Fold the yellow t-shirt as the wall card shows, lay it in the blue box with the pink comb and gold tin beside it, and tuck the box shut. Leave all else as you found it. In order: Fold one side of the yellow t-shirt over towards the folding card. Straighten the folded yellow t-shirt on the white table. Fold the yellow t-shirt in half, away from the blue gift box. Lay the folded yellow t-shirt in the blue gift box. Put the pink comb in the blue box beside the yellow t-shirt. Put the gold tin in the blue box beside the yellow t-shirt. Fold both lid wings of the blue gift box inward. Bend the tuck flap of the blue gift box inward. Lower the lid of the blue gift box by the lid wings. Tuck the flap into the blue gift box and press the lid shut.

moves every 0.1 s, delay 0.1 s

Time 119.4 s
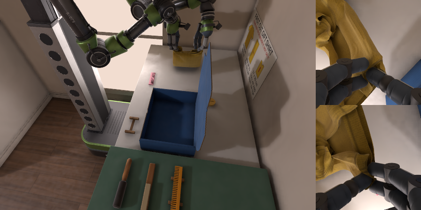C550 R522628461515599494459501409000t500495642i512508645m488506644e434613425 L552628458486599502527506404000t500506641i512492644m488493644e479598506

hold
hold
hold
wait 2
R498499493 L498499493
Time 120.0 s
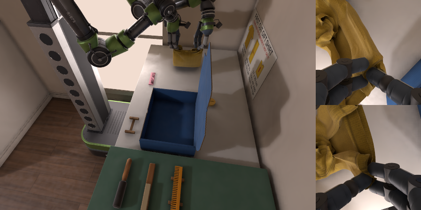C550 R522628462515599494459501409000t500495642i512508645m488506644e434613425 L552628458486599502527506404000t500506641i512492644m488493644e479598506

R496499486 L497499485
R495499478 L495499478
R494499474 L494500474
R495500475 L494500474
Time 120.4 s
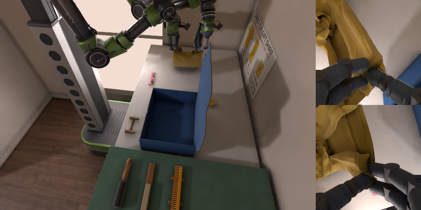C550 R522628457515599494459501409000t500495642i512508645m488506644e433613424 L551628453486599502527506404000t500506641i512492644m488493644e479597504

R495500477 L495499477
R496500485 L496499485
hold
hold
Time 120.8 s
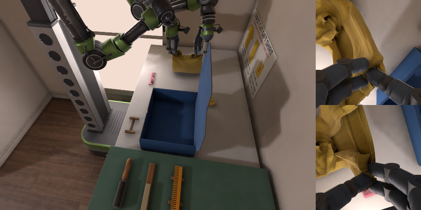C550 R520628450515599495459501409000t500495642i512508645m488506644e430614422 L550628446486599503527506404000t500506641i512492644m488493644e479596500

hold
hold
hold
hold
R500503506500499499500 L500503506
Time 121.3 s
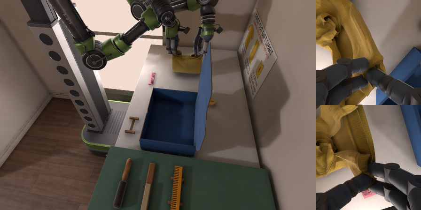C550 R520628450515599494459501409000t500495642i512508645m488506644e430614422 L550628446486599502527506404000t500506641i512492644m488493644e479596500

R501507512501498499500 L501507513
R502510519502498499500 L502510520500499500500
R503512523502497499500 L503512524
R503512526502497498500 L503513526500499500500
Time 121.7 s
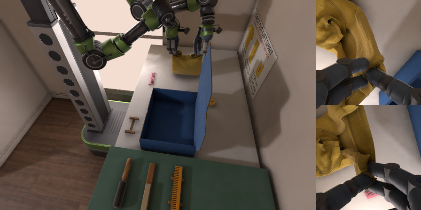C550 R521631455516599496461503408000t500495642i512508645m488506644e430614423 L551631451486599502528506404000t500506641i512492644m488493644e478598503

R503513528503496498500 L504513528500499500500
R504512531504495497500 L504512530500498500500
R504512532505494496500 L505511533499497500500
R504511533506493495500 L505511534499497500500
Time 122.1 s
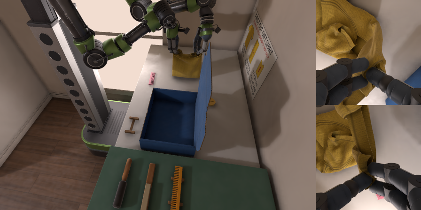C550 R523635463518598500466506406000t500495642i512508645m488506644e430614424 L552635459486599502529506404000t500506641i512492644m488493644e477599507

R504511533506493496500 L505511534499497500500
R504511532506493496500 L504511533500497500500
R504511530505494496500 L504512531
R504512528505495496500 L504511529500498499500
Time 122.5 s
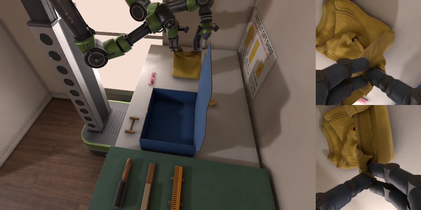C550 R524639474522597508474514404000t500495642i512508645m488506644e430614425 L554639471486599500532505406000t500506641i512492644m488493644e475602512

R503511526505495497500 L503512527500498500500
R503511523504496497500 L503511524
R502510519503496498500 L503509520500498500500
R501506513 L501506513
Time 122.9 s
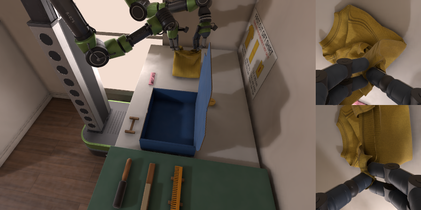C550 R526642483525596514480519404000t500495642i512508645m488506644e431613426 L555643480486599500534505406000t500506641i512492644m488493644e474603516

hold
R499500502
hold
hold
hold
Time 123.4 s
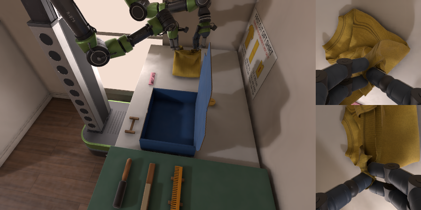C550 R526644486525596515481520404000t500495642i512508645m488506644e431613427 L555644482486599500535505407000t500506641i512492644m488493644e474603517

hold
L499499499
R499499499
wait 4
R500504505 L500503505
R501508511 L502508511
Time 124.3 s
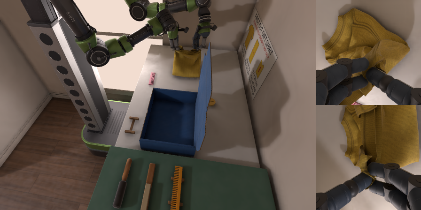C550 R526644486525596515481520404000t500495642i512508645m488506644e431613427 L555644482486599500535505407000t500506641i512492644m488493644e474603517

R503513517 L504513517
R505516520 L504517520
R505519520 L505520521
R504522520 L504522521
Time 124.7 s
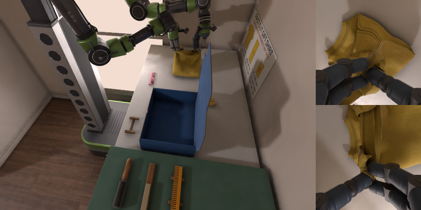C550 R527648490525596515481520404000t500495642i512508645m488506644e433613428 L557648487486599500535505407000t500506641i512492644m488493644e474604519

R504523518 L504524519
R504525517 L504525517
R504526515 L504527515
R503528513 L504528513
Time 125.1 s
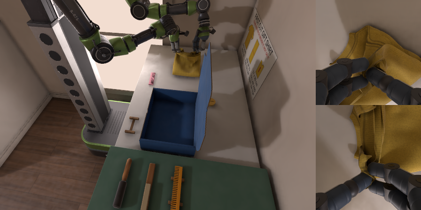C550 R529655497525596515481520404000t500495642i512508645m488506644e435612431 L558656493486599500535505407000t500506641i512492644m488493644e474604521

R502527511 L502528511
R501526509 L502526509
R501524507 L501524507
R501521505 L501521505
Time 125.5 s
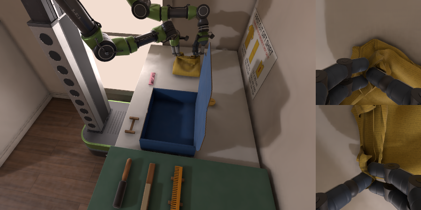C550 R530666501525596515481520404000t500495642i512508645m488506644e438610434 L560667498486599500535505407000t500506641i512492644m488493644e476603523

R501514503 L500514503
hold
hold
hold
